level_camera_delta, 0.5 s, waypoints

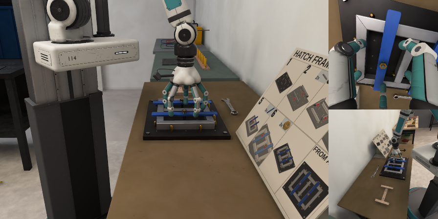R 70 326 913, 0 100 0, 69 0 73, 119, tips 0 -71 147, 64 -20 147, 39 53 147, -39 53 147, -64 -21 147. Base. Camera 1255, 0 34 94, 100 1 0

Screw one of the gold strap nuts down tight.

R499504500500431500464t500515500i480506500m487483500r513483500l520507500 B500500500
